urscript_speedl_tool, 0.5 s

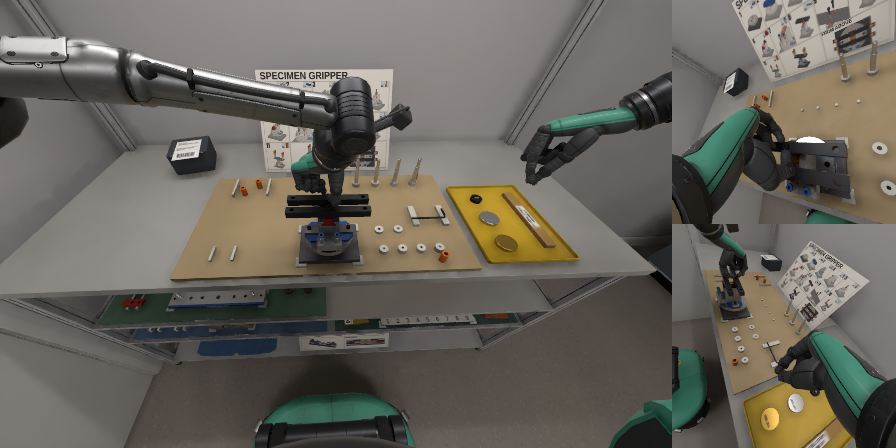R 376 253 349, -23 94 -25, -73 0 68, 0, tips 10 44 125, 21 49 124, 6 44 71, -10 41 64, -22 39 57. L -18 309 347, 3 100 -5, 54 -6 -84, 5, tips 18 -32 107, 18 -61 108, 6 -43 72, -10 -41 63, -22 -40 58. Base. Head -3 40. Camera 458, 1 74 67, 100 -1 0

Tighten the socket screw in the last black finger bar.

speedl(in_tool([0.000, 0.000, 0.000, 0.00, 0.00, 0.00]), a=5) # right
rq_move(254) # right
set_thumb([0.000, 0.000, 0.000]) # right
set_index([0.000, 0.000, 0.000]) # right
set_middle([0.000, 0.000, 0.000]) # right
set_ring([0.000, 0.000, 0.000]) # right
set_little([0.000, 0.000, 0.000]) # right
speedl(in_tool([0.001, -0.002, 0.001, -0.02, -0.01, 0.02]), a=5) # left
rq_move(255) # left
set_thumb([0.000, -0.010, 0.000]) # left
set_index([0.002, 0.010, 0.002]) # left
set_middle([0.000, 0.000, 0.000]) # left
set_ring([0.000, 0.003, 0.004]) # left
set_little([0.001, 0.002, 0.003]) # left
set_base([0.000, 0.000, 0.000])
set_head([0.00, 0.00])
